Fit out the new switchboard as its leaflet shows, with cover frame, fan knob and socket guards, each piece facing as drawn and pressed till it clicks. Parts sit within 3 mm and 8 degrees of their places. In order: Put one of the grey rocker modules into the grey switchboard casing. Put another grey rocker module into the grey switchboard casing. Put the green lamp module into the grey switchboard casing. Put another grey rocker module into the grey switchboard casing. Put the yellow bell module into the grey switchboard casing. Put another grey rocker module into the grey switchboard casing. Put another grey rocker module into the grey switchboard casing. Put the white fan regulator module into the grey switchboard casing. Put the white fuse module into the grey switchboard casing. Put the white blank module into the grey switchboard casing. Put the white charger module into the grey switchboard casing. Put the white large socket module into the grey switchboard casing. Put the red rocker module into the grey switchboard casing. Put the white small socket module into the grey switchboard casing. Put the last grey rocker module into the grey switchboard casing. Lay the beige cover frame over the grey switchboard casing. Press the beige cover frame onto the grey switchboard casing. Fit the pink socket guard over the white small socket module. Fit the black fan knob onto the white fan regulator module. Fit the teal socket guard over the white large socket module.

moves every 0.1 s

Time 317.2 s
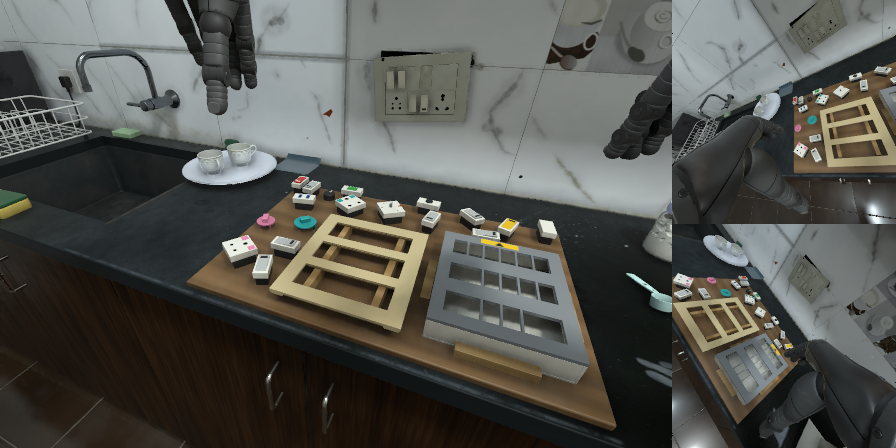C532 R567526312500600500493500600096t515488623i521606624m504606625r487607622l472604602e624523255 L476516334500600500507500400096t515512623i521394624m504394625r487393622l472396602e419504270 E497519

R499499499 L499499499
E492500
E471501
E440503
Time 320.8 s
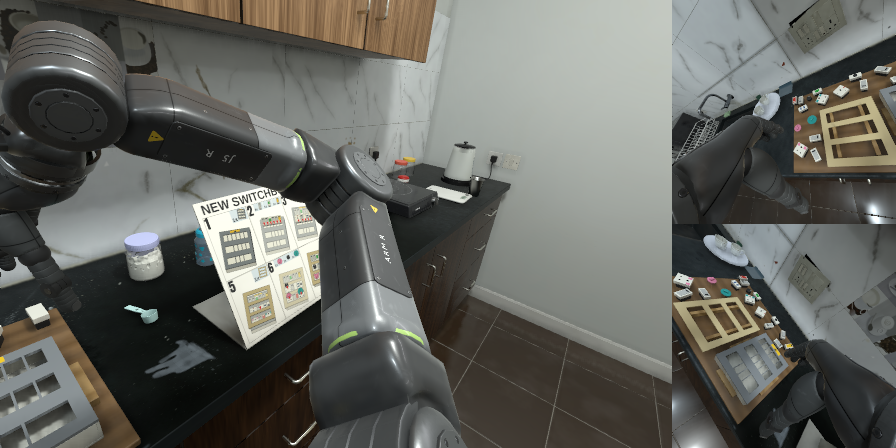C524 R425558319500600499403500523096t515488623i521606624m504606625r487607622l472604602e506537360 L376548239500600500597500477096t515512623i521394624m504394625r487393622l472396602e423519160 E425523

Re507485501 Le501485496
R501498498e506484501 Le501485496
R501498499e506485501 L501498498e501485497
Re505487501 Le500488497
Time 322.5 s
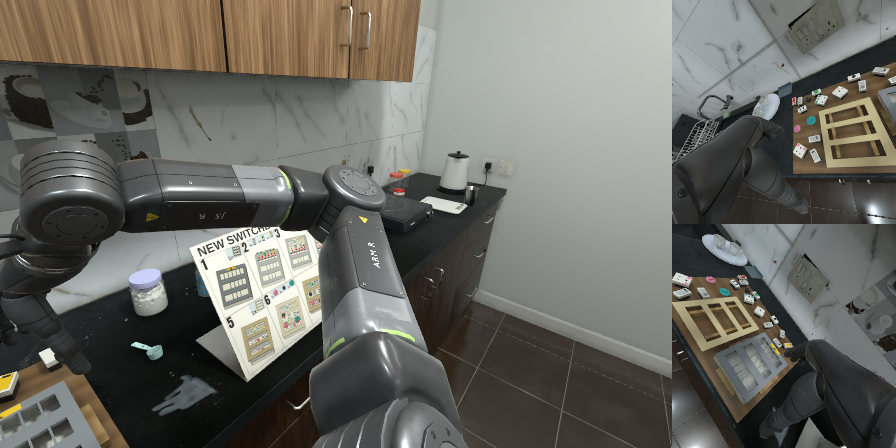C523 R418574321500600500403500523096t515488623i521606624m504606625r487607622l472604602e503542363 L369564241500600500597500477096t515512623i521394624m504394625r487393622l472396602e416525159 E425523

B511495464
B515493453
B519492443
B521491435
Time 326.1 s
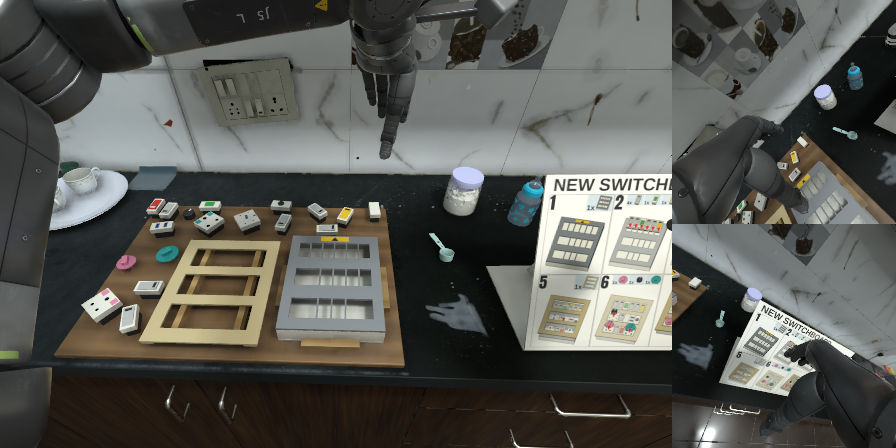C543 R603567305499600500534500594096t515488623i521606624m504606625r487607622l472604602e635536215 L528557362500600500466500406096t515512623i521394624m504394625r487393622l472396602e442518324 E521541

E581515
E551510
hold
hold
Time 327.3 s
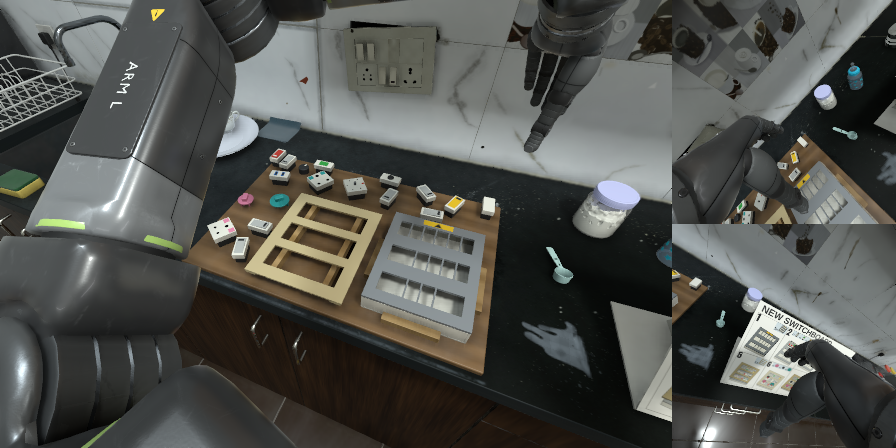C546 R620566273498600500560501580096t515488623i521606624m504606625r487607622l472604602e625535178 L566556349500600500440500420096t515512623i521394624m504394625r487393622l472396602e472517338 E538544

R492501503502500504500
R490503504502500506500
R488504506503501508500
R486504507504501510500e503509503
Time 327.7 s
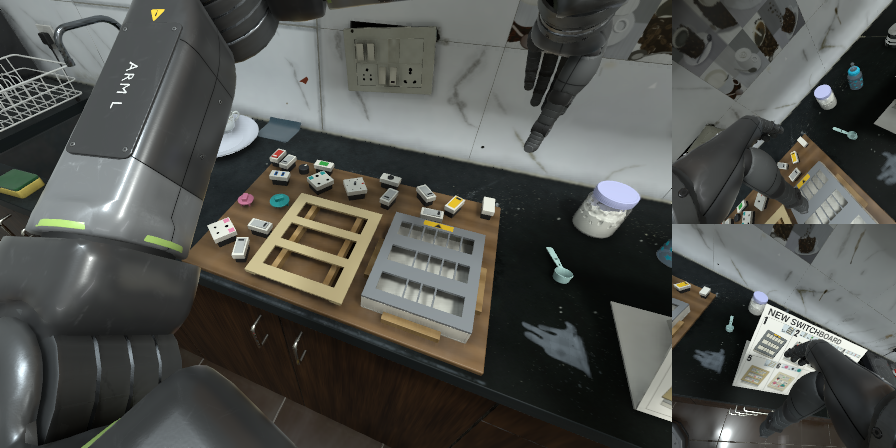C546 R616568275489599504560504580096t515488623i521606624m504606625r487607622l472604602e625535178 L566556349500600500440500420096t515512623i521394624m504394625r487393622l472396602e472517338 E538544

R483504508504501512500
R481504508504502515500
R479503509505502516500e503510502
R478502510505503518500e504513503
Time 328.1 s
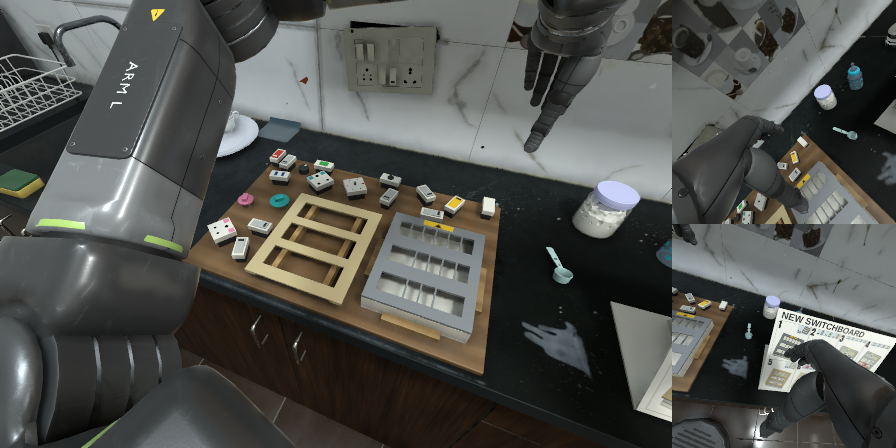C546 R607570279469594510560512579096t515488623i521606624m504606625r487607622l472604602e626539179 L566556349500600500440500420096t515512623i521394624m504394625r487393622l472396602e472517338 E538544

R477502510505503520500e503512503
R476500510505504522500e502510502
R475498510505505524500e502512502
R474495510505506526500e503516500
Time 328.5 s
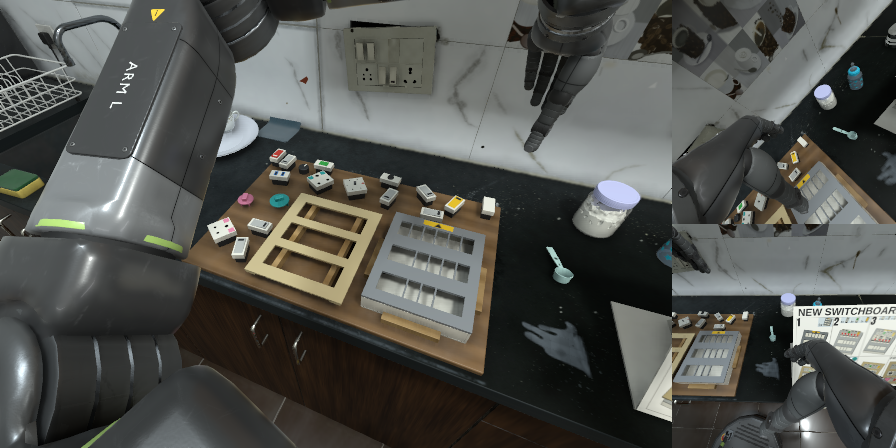C546 R597569283441579518559527576096t515488623i521606624m504606625r487607622l472604602e627544180 L566556349500600500440500420096t515512623i521394624m504394625r487393622l472396602e472517338 E538544

R475493510504506528500e503517501
R477490509504507529500e502516500
R479488510503509531500e501516499 Le501501500
R483485509502509533500e500516499
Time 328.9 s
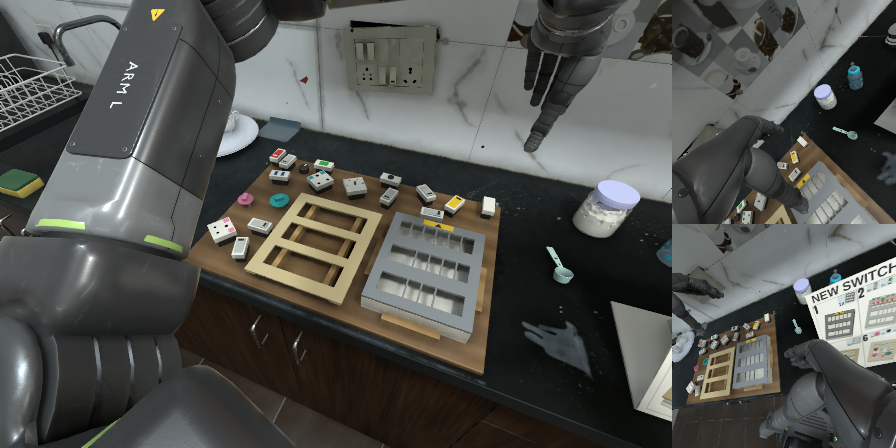C546 R587564287417547529551548571096t515488623i521606624m504606625r487607622l472604602e628550181 L566556349500600500440500420096t515512623i521394624m504394625r487393622l472396602e472517338 E538544

R486482509502510535500e500519496
R491480508501511536500e499518497
R496479507500511537500e498517495
R502477507499512539500e498518493
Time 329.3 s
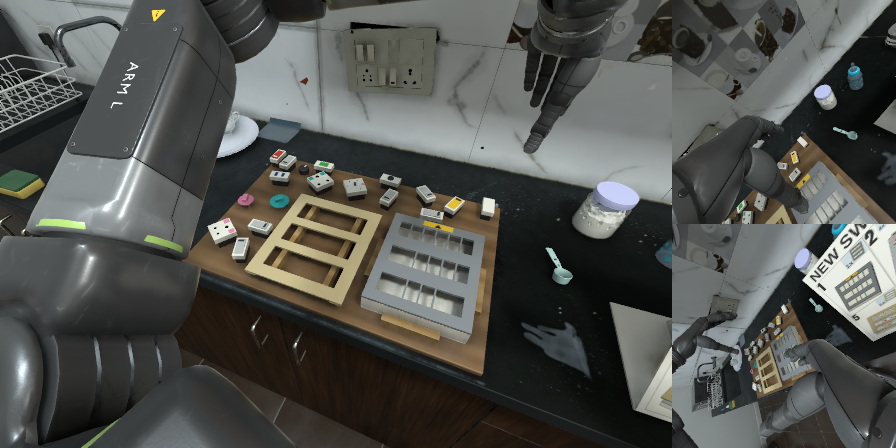C546 R584555291409501542531570565096t515488623i521606624m504606625r487607622l472604602e628558179 L566556349500600500440500420096t515512623i521394624m504394625r487393622l472396602e472517338 E538544

R506477506498512541500e497518493
R510475505498511543500e497519493
R514470503500510545500e495516492
R518471500500508546500e495517491
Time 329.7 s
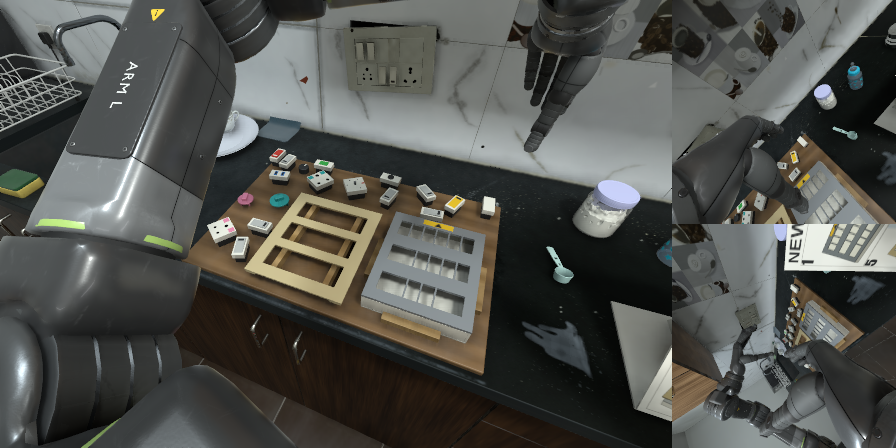C546 R590542294432452556493580560096t515488623i521606624m504606625r487607622l472604602e627565176 L566556349500600500440500420096t515512623i521394624m504394625r487393622l472396602e472517338 E538544

R521470498501507545500e495513491
R524474497501507542500e495513492
R525478497501507539500e495512492
R527484497500507538500e495510493
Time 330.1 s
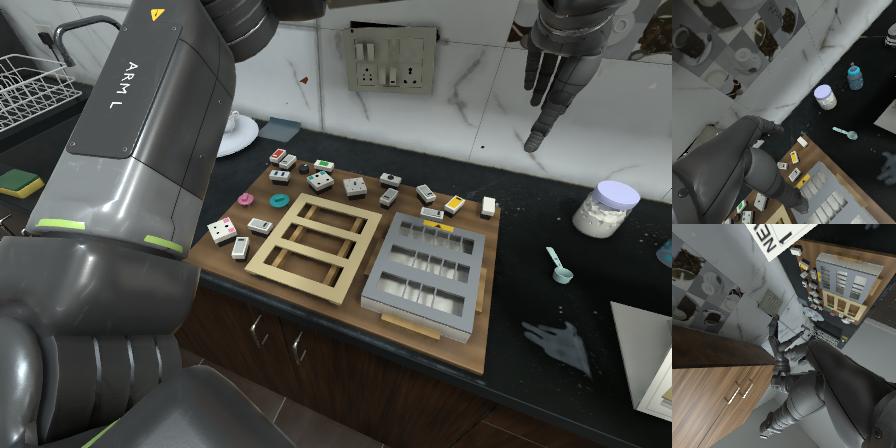C546 R603531293476424561455564562096t515488623i521606624m504606625r487607622l472604602e625570173 L566556349500600500440500420096t515512623i521394624m504394625r487393622l472396602e472517338 E538544

R528490497499507537500e495509493
R530496497497507536500e495509493
R531504498495507536500e495509493
R533511498492507537500
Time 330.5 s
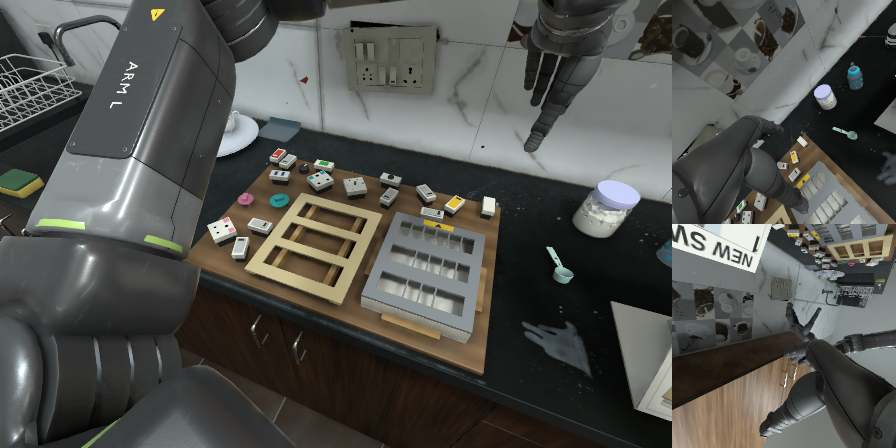C546 R618531293522428566434539564096t515488623i521606624m504606625r487607622l472604602e623573169 L566556349500600500440500420096t515512623i521394624m504394625r487393622l472396602e472517338 E538544

R534519497490507538500
R537527494487509542500
R538534490485510544500e492509489
R537536484484511544500e491509487
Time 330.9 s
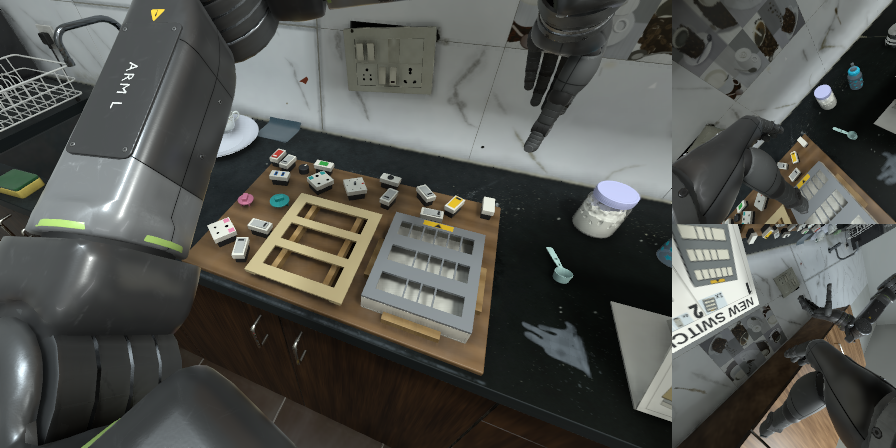C546 R636545290563469571428511568096t515488623i521606624m504606625r487607622l472604602e620576165 L566556349500600500440500420096t515512623i521394624m504394625r487393622l472396602e472517338 E538544

R533535479486512542500e491509488
R529533474487513540500e492506490
R524531471489514537500e492506490
R519529467490515536500e491506489
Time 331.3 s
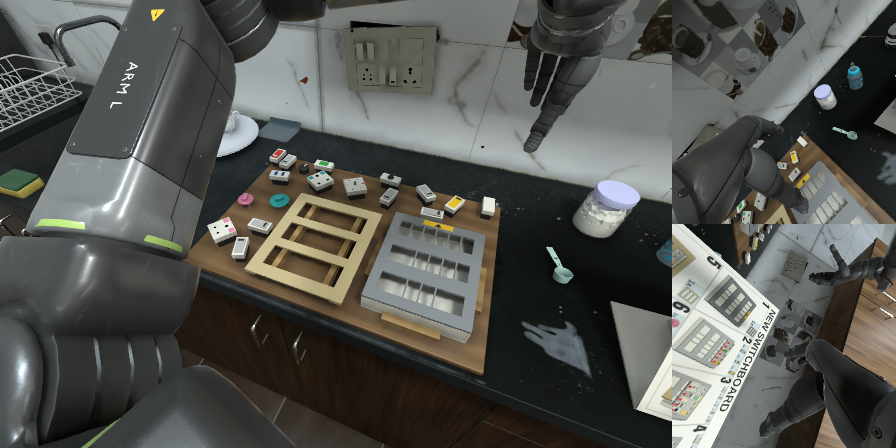C546 R648561279578521559442488581096t515488623i521606624m504606625r487607622l472604602e617578160 L566556349500600500440500420096t515512623i521394624m504394625r487393622l472396602e472517338 E538544

R514527465491515534500e491504489
R510525464491515533500e492502489
R505523463491515531500e493500490
R501519463492515529500e493499491
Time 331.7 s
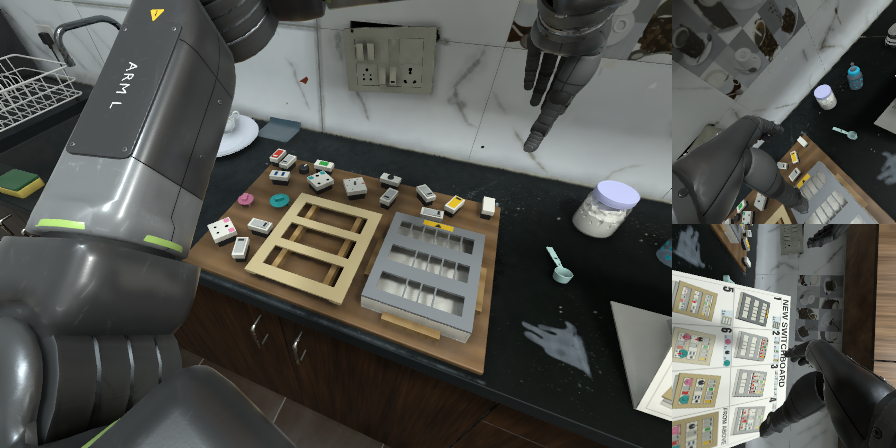C546 R652573263568562538468479592096t515488623i521606624m504606625r487607622l472604602e613580156 L566556349500600500440500420096t515512623i521394624m504394625r487393622l472396602e472517338 E538544

R498517463493515528500e492498489
R496513464494515526500e492497489
R494511466494515524500e493497490
R493508468494514522500e494497492
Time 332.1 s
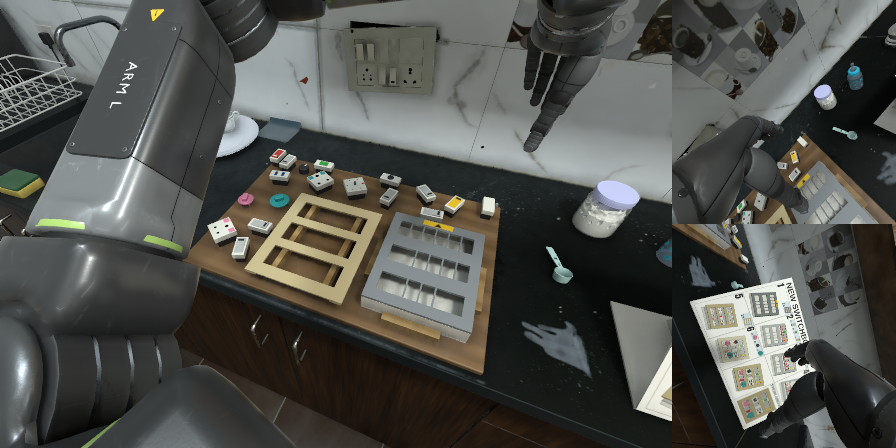C546 R650580248547586519495481598096t515488623i521606624m504606625r487607622l472604602e610580151 L566556349500600500440500420096t515512623i521394624m504394625r487393622l472396602e472517338 E538544

R492506470495514521500e494497492
R492503472496513519500e494497492
R492502474497512517500e494497492
R492500476497511515500e494497492
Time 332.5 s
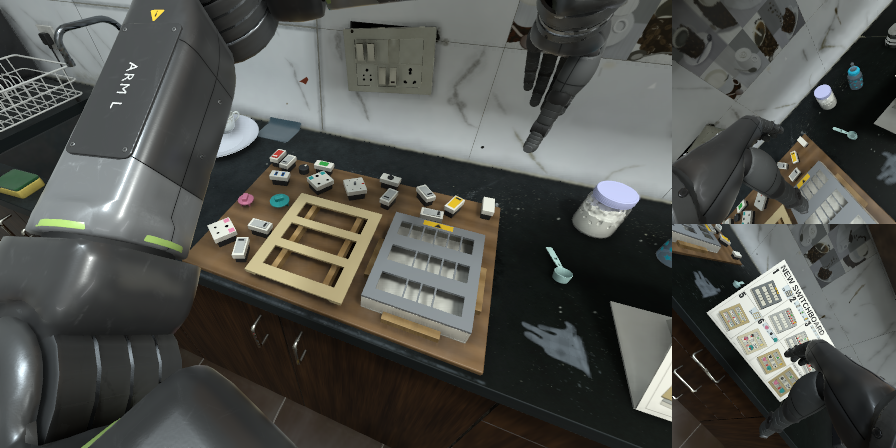C546 R646583236525596508516487598096t515488623i521606624m504606625r487607622l472604602e607579148 L566556349500600500440500420096t515512623i521394624m504394625r487393622l472396602e472517338 E538544

R491500478497511514500e495498494
R492498481497510513500e496499495
R493498483498508511500e496498495
R493498486498507509500e496497495
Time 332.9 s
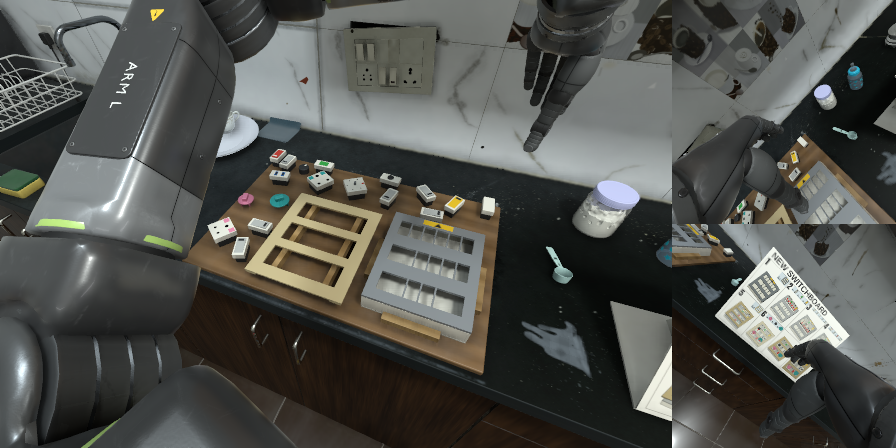C546 R643583227509600503531495595096t515488623i521606624m504606625r487607622l472604602e605578145 L566556349500600500440500420096t515512623i521394624m504394625r487393622l472396602e472517338 E538544

R494498488498506507500e496498495
R495497490499505506500e497498497
R496498492499504505500e498499498
R497499495499503503500e499499499
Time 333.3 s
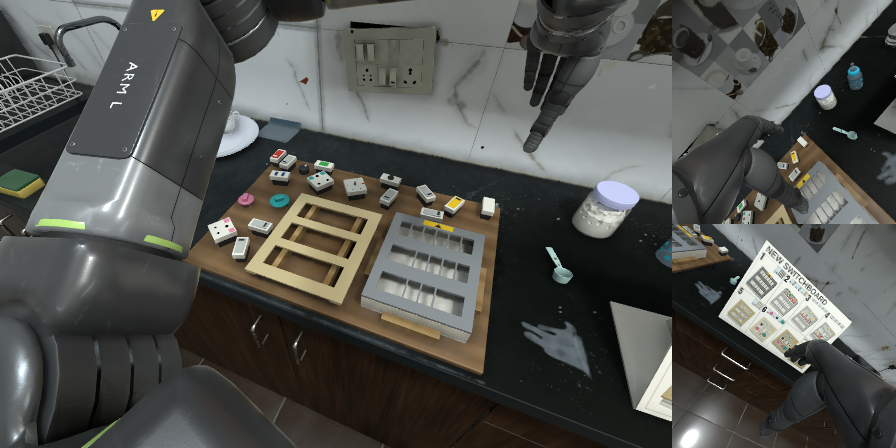C546 R641583223501600501538499593096t515488623i521606624m504606625r487607622l472604602e604578144 L566556349500600500440500420096t515512623i521394624m504394625r487393622l472396602e472517339 E538544

R498499497499502502500e500499500
Re500500500
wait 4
R498498501
hold
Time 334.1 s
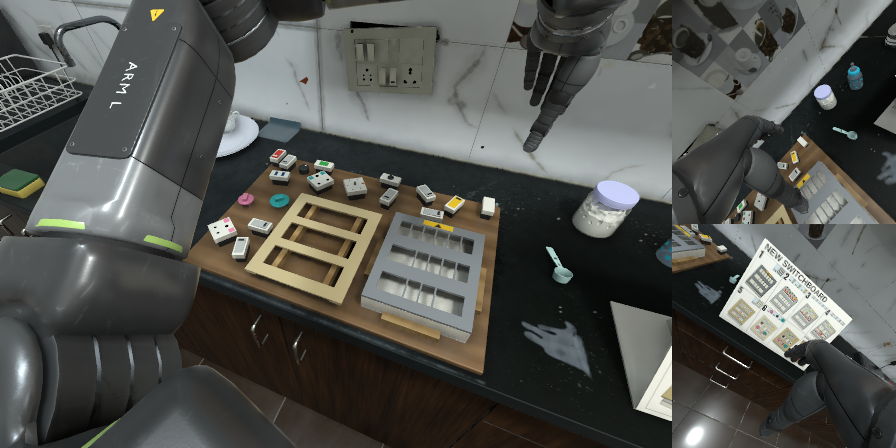C546 R641582223500600500539500592096t515488623i521606624m504606625r487607622l472604602e603578144 L566556349500600500440500420096t515512623i521394624m504394625r487393622l472396602e472517339 E538544

R498498501
hold
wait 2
L499500500
L499502498498500499500
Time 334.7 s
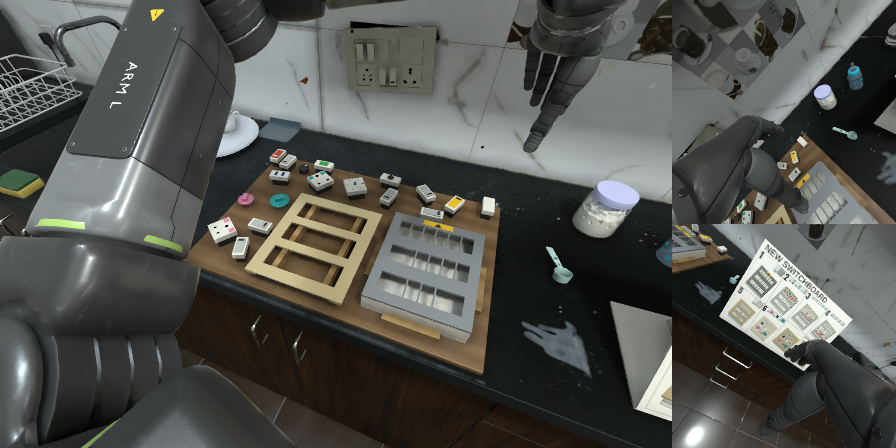C546 R640582223500600500539500592096t515488623i521606624m504606625r487607622l472604602e604578144 L566556349500600500440500420096t515512623i521394624m504394625r487393622l472396602e472517339 E538544

L500504495495501498500
L501507491492501498500
L502509488489502497500
L502511484486502496500
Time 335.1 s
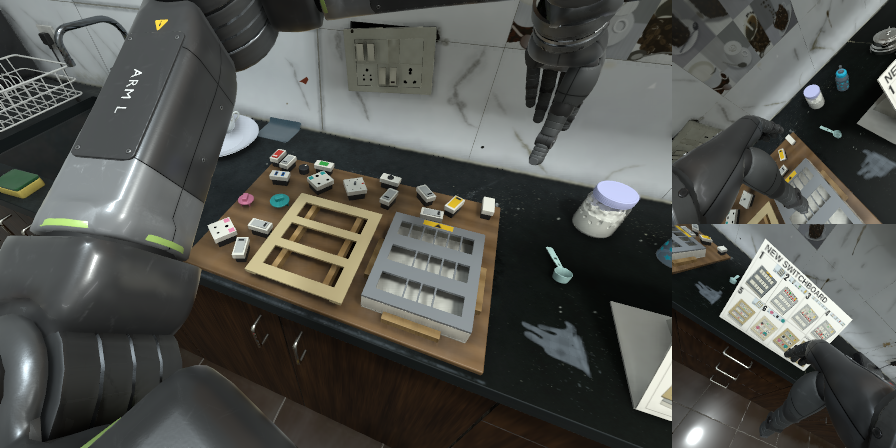C546 R640582223500600500539500592096t515488623i521606624m504606625r487607622l472604602e604578144 L567559344504599487439492421096t515512623i521394624m504394625r487393622l472396602e471520340 E538544

L502512481483502495500
L502511478481501494500
L501510476478501494500
L500507474475501493500
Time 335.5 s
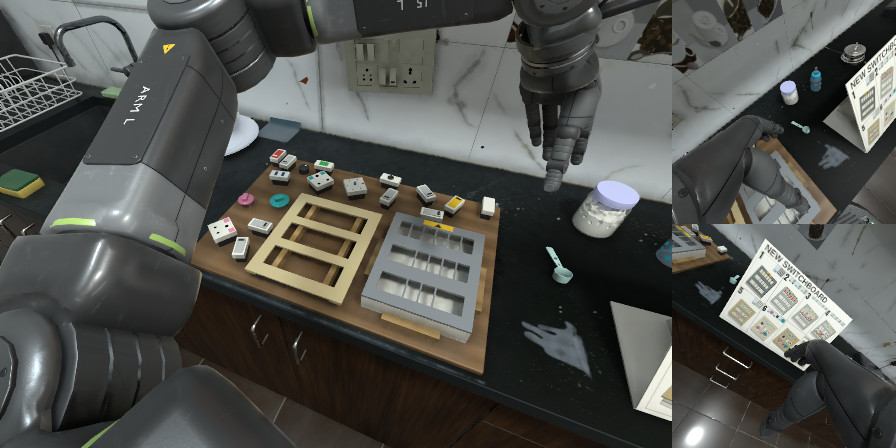C546 R640582223500600500539500592096t515488623i521606624m504606625r487607622l472604602e604578144 L568564334511591460436476427096t515512623i521394624m504394625r487393622l472396602e469527343 E538544

L500504472472500492500e492530511
L499500472470500491500
L497496474468499491500
L494490476465498491500
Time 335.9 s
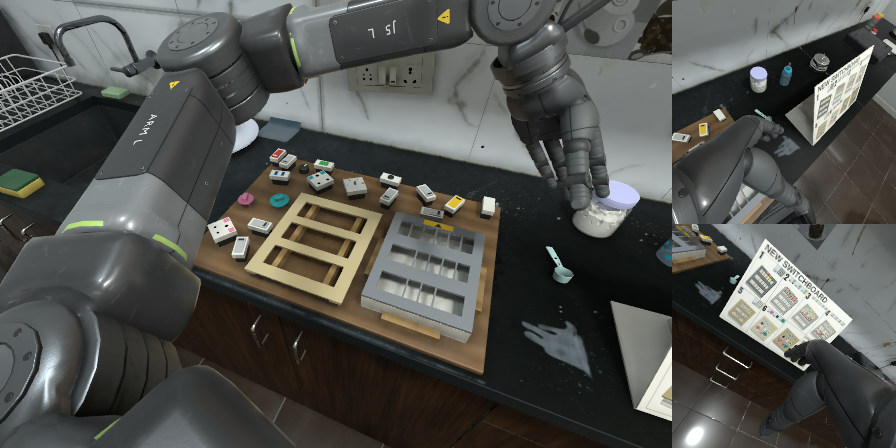C546 R640582223500600500539500592096t515488623i521606624m504606625r487607622l472604602e604578144 L569562321522564427432456441096t515512623i521394624m504394625r487393622l472396602e465539347 E538544

L492484480463496491500
L490479485462495491500e481538505
L487474493460494492500
R499499501 L484471501459494492500
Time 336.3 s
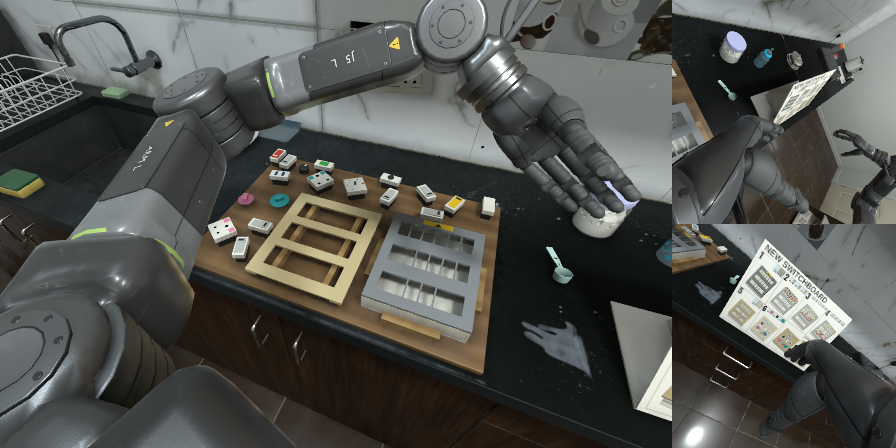C546 R640582223500600500539500592096t515488623i521606624m504606625r487607622l472604602e604578144 L565551315534514407429440465096t515512623i521394624m504394625r487393622l472396602e457553349 E538544

L481468510458493492500
L478467518457491493500
L474468528456490494500e469536492
L471470536456490494500
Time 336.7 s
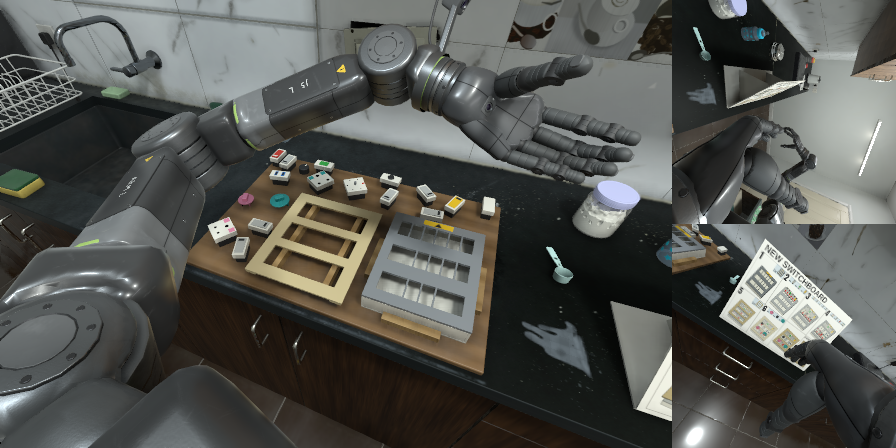C546 R641582223500600500539500592096t515488623i521606624m504606625r487607622l472604602e604578144 L556536323544456422424435494096t515512623i521394624m504394625r487393622l472396602e445567347 E538544

L467474544456490495500
L465479549456490496500
L462484553455490497500
L460490555455490498500
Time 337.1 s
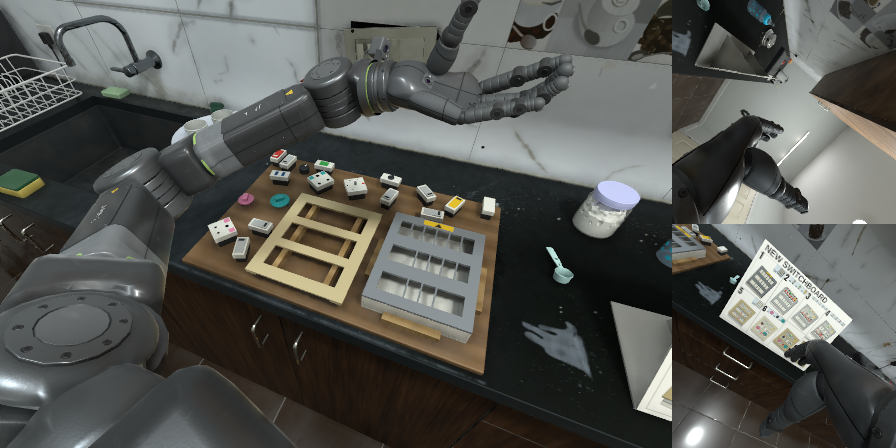C546 R641582223500600500539500592096t515488623i521606624m504606625r487607622l472604602e604578144 L542526344549418469419444521096t515512623i521394624m504394625r487393622l472396602e430577341 E538544

L459496555456491499500
L460503553457491499500
L462509549458492500500
L465515544459493502500
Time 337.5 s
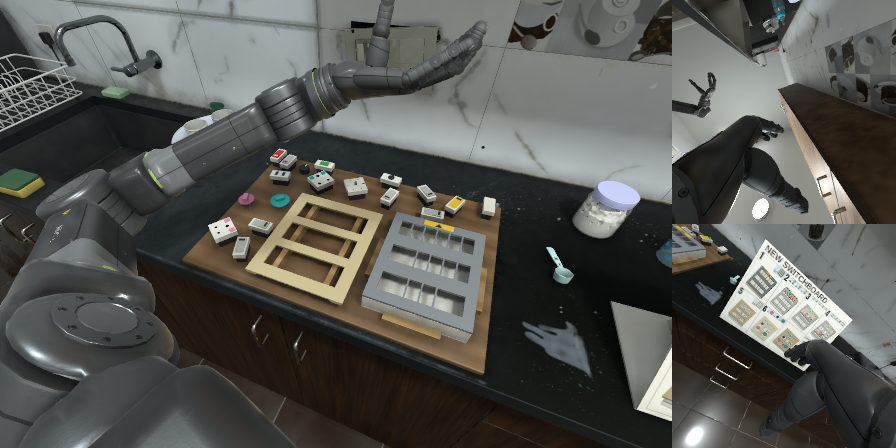C546 R641582223500600500539500592096t515488623i521606624m504606625r487607622l472604602e604578144 L526528367548417527415464539096t515512623i521394624m504394625r487393622l472396602e415580332 E538544

L469521540459494503500e469488481
L473527535458495504500e471483482
L478533528459496505500e475480484
L483538521459496506500e479478486
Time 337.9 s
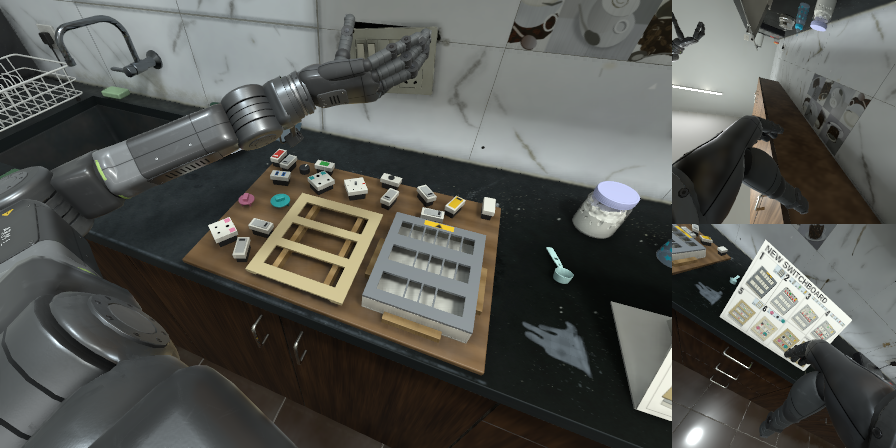C546 R641582223500600500539500592096t515488623i521606624m504606625r487607622l472604602e604578144 L515541382549449571414485549096t515512623i521394624m504394625r487393622l472396602e403573324 E538544

L487542514458497507500
L491545507457497508500
L494546500457497509500
L495545494457497509500e494477497
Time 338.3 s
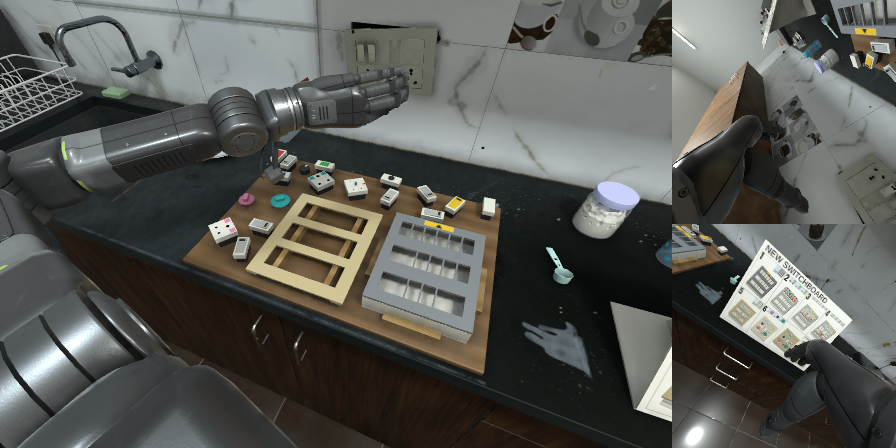C546 R641582223500600500539500592096t515488623i521606624m504606625r487607622l472604602e604578144 L511562384548504588412506548096t515512623i521394624m504394625r487393622l472396602e398564320 E538544

L494540490457496508500e496482499
L492535489458494507500e499491500
L487526490462492506500e498500499
L482517493466489505500e498507497
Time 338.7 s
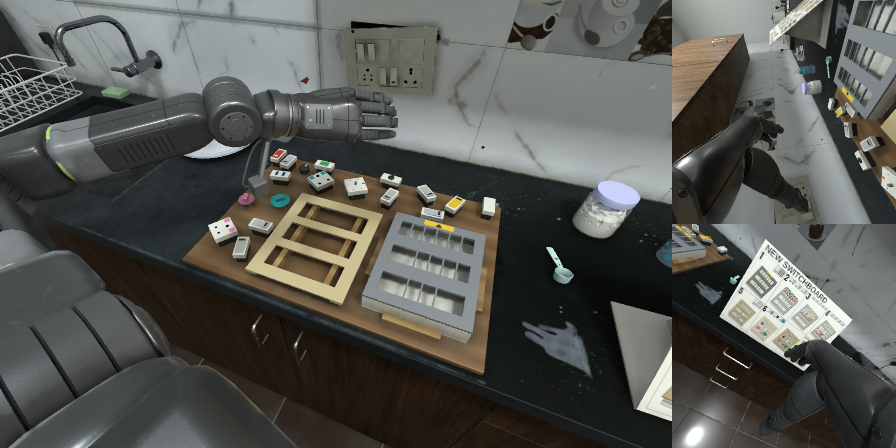C546 R641582223500600500539500592096t515488623i521606624m504606625r487607622l472604602e604578144 L506577379538555574408522531096t515512623i521394624m504394625r487393622l472396602e396559320 E538544

L476511495470487504500e495511494
L473506497473486503500e495512493
L470506497475485503500e495512492
L469504497477484503500e495511492
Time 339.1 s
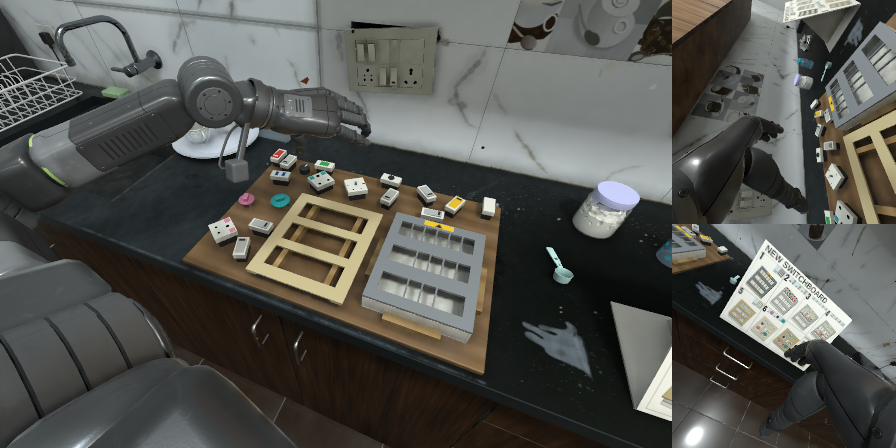C546 R641582223500600500539500592096t515488623i521606624m504606625r487607622l472604602e604578144 L494581376523581554403526503096t515512623i521394624m504394625r487393622l472396602e395565317 E538544

L467503496478484503500e496510492
L467502495479484503500e496510492
L468501495481484503500e494506491
L469501494483485503500e496505492
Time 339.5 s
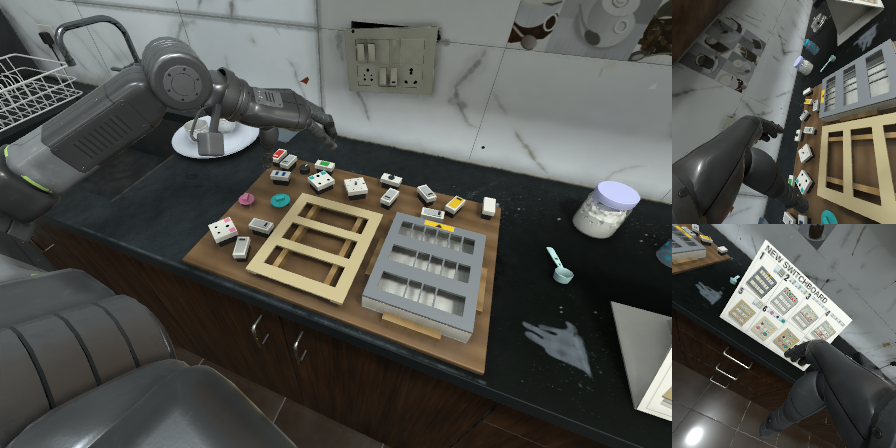C546 R641582223500600500539500592096t515488623i521606624m504606625r487607622l472604602e604578144 L480582372510594533405519474096t515512623i521394624m504394625r487393622l472396602e393569313 E538544

L470501493484486503500e496505492
L472499493486486502500e495505491
L474500492487487502500e496504492
L477499492489488502500e497504493
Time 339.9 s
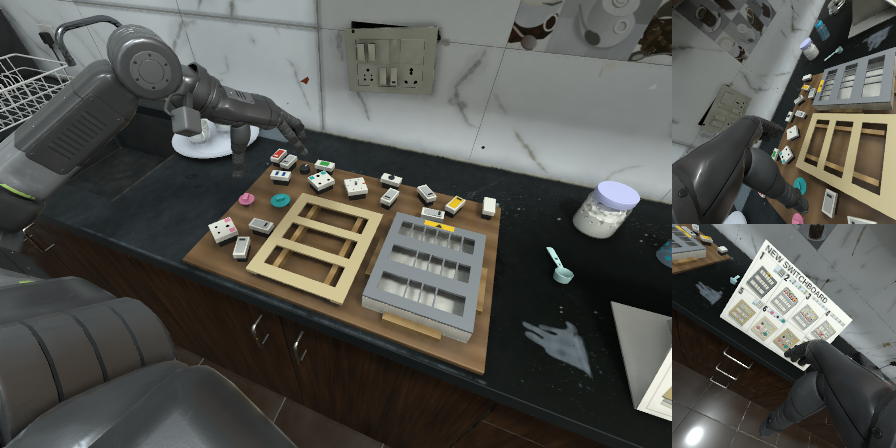C546 R641582223500600500539500592096t515488623i521606624m504606625r487607622l472604602e604578144 L468583368504599515412511454096t515512623i521394624m504394625r487393622l472396602e391571309 E538544

L479499493490490502500e497502494
L482499494491491502500e497500495
L485499495492492502500
L488498496494494502500
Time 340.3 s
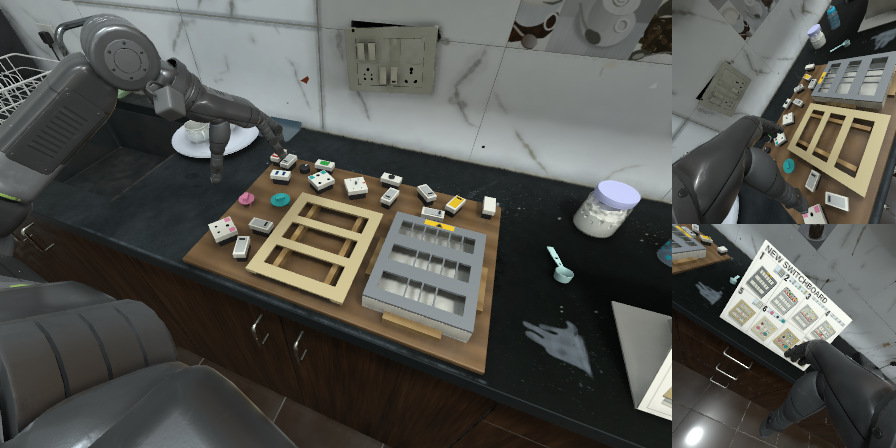C546 R641582223500600500539500592096t515488623i521606624m504606625r487607622l472604602e604577144 L461582364501600503418503442096t515512623i521394624m504394625r487393622l472396602e389572306 E538544

L491499497496496501500
L494500498498497501500
L498500499499498501500
hold
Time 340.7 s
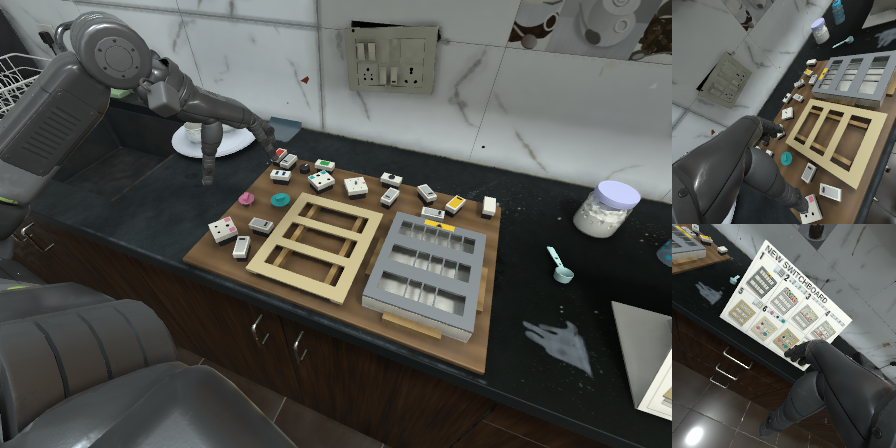C546 R641582223500600500539500592096t515488623i521606624m504606625r487607622l472604602e605577144 L459582363500600500421500439096t515512623i521394624m504394625r487393622l472396602e389573305 E538544

L501499501
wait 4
L501500501
L502500502
hold
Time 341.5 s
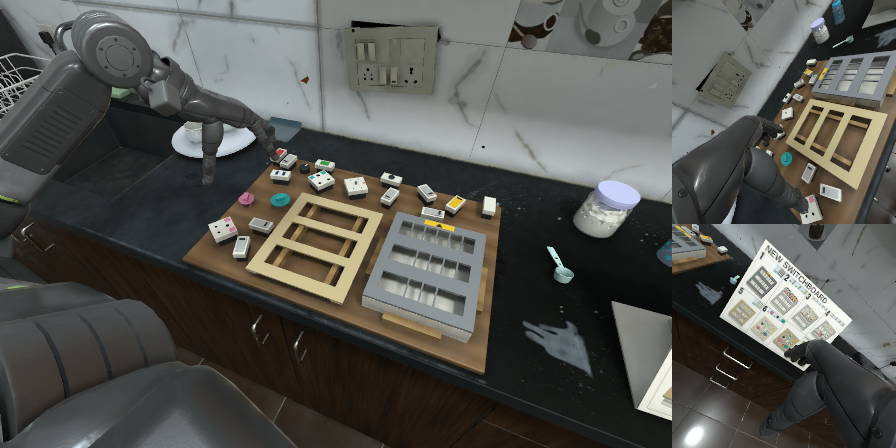C546 R641582223500600500539500592096t515488623i521606624m504606625r487607622l472604602e604577144 L459582363500600500421500439096t515512623i521394624m504394625r487393622l472396602e389573306 E538544

hold
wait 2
Li501500500r500505501
Lm501500500r500528499l501515506
Li502500500m502500500r501560477l505546502
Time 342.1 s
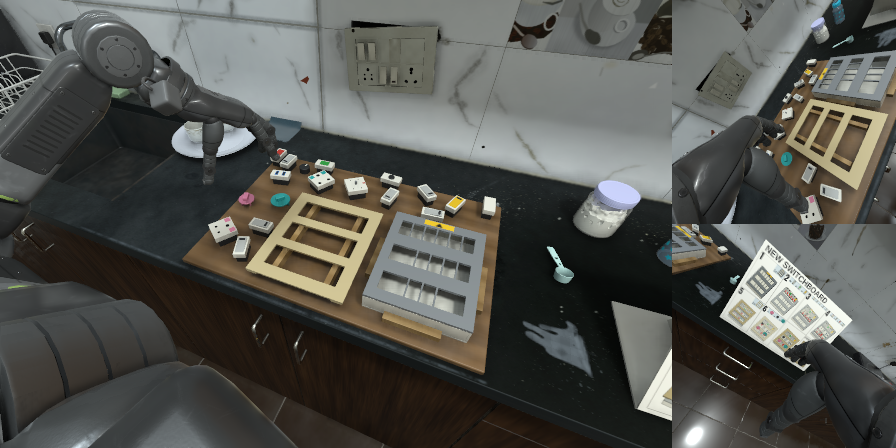C546 R641582223500600500539500592096t515488623i521606624m504606625r487607622l472604602e604577144 L459582363500600500421500439096t515512623i522394624m505394625r487412622l473405607e389573306 E538544

Lr502559452l507563477
Lr505533448l506547454
Lr502508468l504518458
Lr500500489l500500480
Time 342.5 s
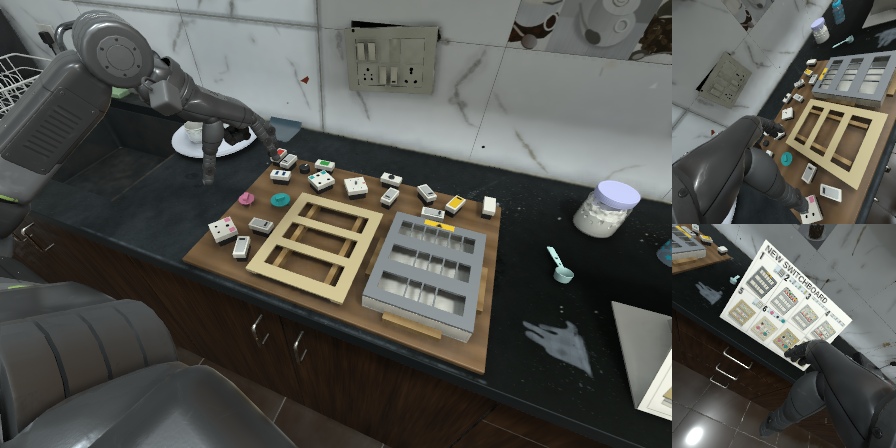C546 R641582223500600500539500592096t515488623i521606624m504606625r487607622l472604602e604577144 L459582363500600500421500439096t515512623i523394624m506394625r490460568l478462564e389573306 E538544

Lr500500497l501500496
Ll501500497
Ll501500498e502505501
Le505510504
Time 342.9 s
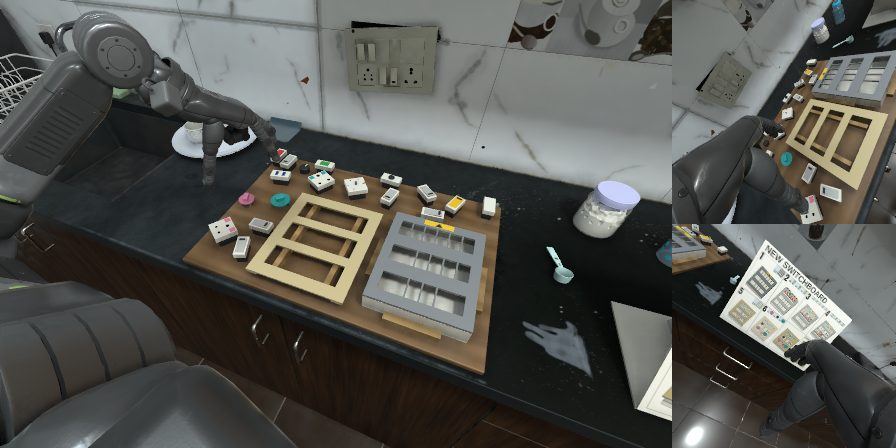C546 R641582223500600500539500592096t515488623i521606624m504606625r487607622l472604602e604578144 L459582363500600500421500439096t515512623i523394624m506394625r490460566l479461560e390573306 E538544

Ll500500499e507514505
Le508515506
Le510516507
Le511517507
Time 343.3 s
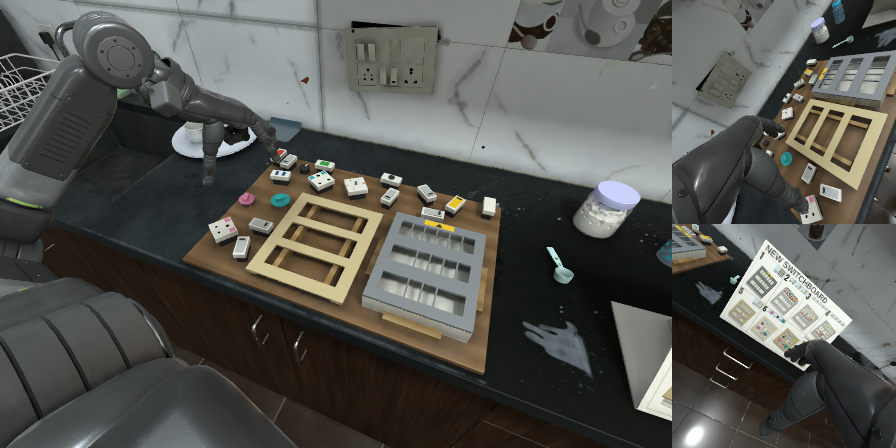C546 R641582223500600500539500592096t515488623i521606624m504606625r487607622l472604602e604578144 L459582363500600500421500439096t515512623i523394624m506394625r490460566l479461560e393579309 E538544

Le511516507
Le513517508
Le514518508
Le516518509
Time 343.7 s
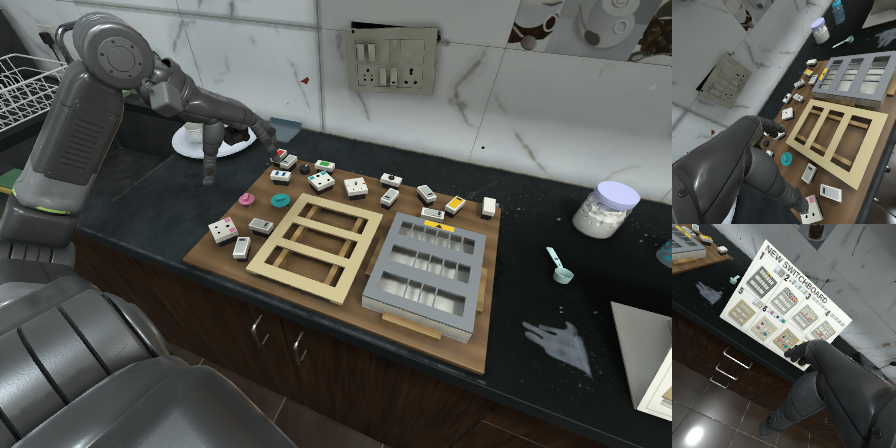C546 R641582223500600500539500592096t515488623i521606624m504606625r487607622l472604602e604578144 L459582363500600501421500439096t515512623i523394624m506394625r490460566l479461560e398587312 E538544

Le518518510
Le520519510
L503500502499498500500t500495501i501508501m500505500e515513508
L507501504499495500500t500490501i501514501m500511500e505502504
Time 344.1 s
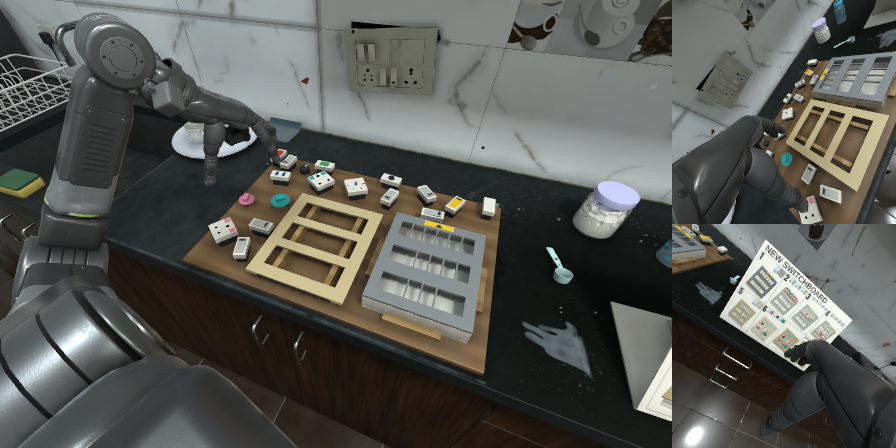C546 R641582223500600500539500592096t515488623i521606624m504606625r487607622l472604602e604578144 L460582364500600500422500438096t515509624i524400625m506397625r490460566l479461560e405593316 E538544

L514504507500489500500t500489501i500514501m500512500e495491501
L525509512500481500500t500487500i500512500m500512500e492485502
L532515516500476500500t500488500i500511500m500512500e498485508
L535516518500474500500t500487500i500511500m500512500e502481514
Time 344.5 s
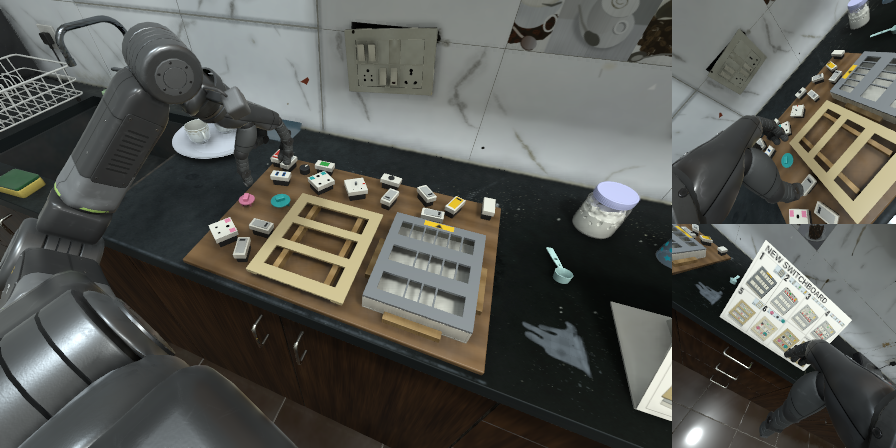C546 R641582223500600500539500592096t515488623i521606624m504606625r487607622l472604602e604578144 L470587369500600499441499419064t515494624i524416626m506413625r490460566l479461560e404588318 E538544

L535517517501474500500t500487500i500511500m500512500e505477518
L533517517501474500500t500488500i500506500m500512500e515485522
L534517517501473499500t500491500i500506500m500505500e531501526
L534516517500473499500t500498500i500504500m500505500
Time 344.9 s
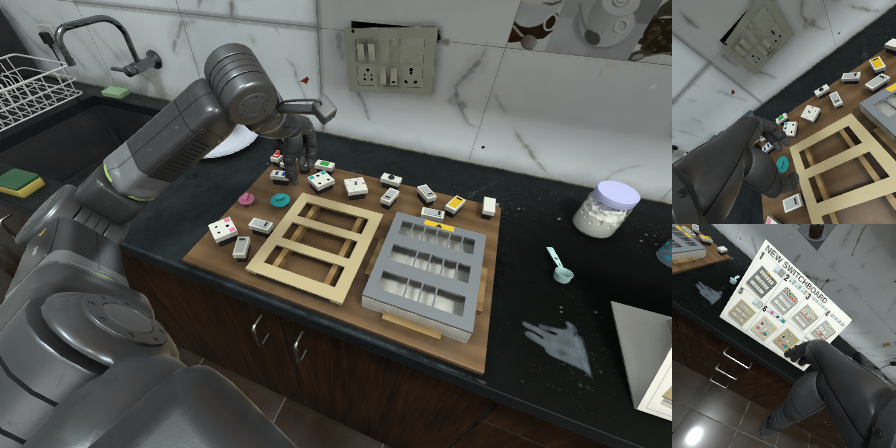C546 R641582223500600500539500592096t515488623i521606624m504606625r487607622l472604602e604578144 L483594376500600499475499403041t515480624i524426626m506424625r490460566l479461560e410583327 E538544

L536517518500473500500t500498500
L543521521500468500500t500496499i500503499m500504499r500500499e565519526
L551525524500461500500t499500500i500501500m500501500e576513525
L552525523501461501500t500498500i500502500m500502500e569493524
